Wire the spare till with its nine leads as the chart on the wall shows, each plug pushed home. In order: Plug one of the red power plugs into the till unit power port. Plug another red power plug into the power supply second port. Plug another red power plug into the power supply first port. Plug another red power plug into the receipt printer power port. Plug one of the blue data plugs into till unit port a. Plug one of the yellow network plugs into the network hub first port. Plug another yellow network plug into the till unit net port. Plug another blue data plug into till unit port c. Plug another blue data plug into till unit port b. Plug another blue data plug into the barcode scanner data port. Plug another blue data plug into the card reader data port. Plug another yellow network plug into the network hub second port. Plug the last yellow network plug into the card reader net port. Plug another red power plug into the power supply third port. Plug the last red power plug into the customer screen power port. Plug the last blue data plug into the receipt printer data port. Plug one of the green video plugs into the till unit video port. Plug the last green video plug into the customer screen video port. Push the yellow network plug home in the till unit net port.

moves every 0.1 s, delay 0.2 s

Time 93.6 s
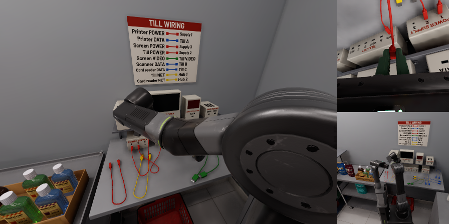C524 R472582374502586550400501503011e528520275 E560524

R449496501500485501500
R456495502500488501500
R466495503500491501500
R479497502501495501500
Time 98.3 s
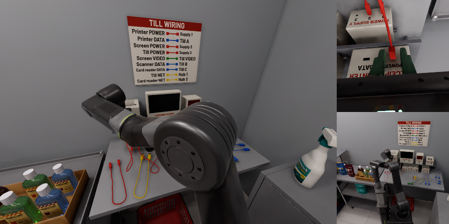C524 R439580379486586548404500471027e511527285 E560524

R513484481501504500500
R531486479501512500500
R547493482500519500500
R555500488499523500500
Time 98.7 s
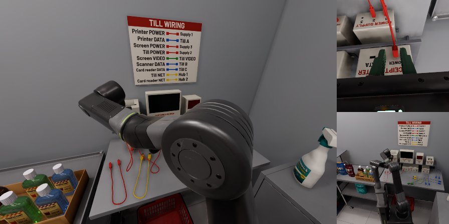C524 R443576374488586550403500476027e514525281 E560524

R558505493499526500500
R557507496500528500500
R554508498500529500500
R551510499500529500500
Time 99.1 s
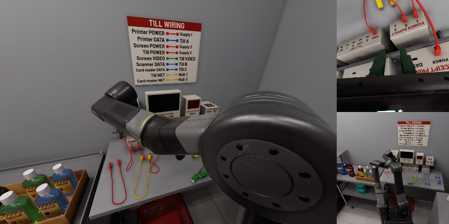C524 R469577369509586550402500518027e527519274 E560524

R549510499500529499500
R547511499499529499500
R546512499499530500500
R544513498500530500500
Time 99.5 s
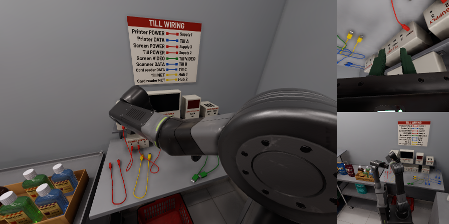C524 R488581369527586543416500553027e530519274 E560524

R543513497500529499500
R543512497500528499500
R542511498500528500500
R542511498500529500500
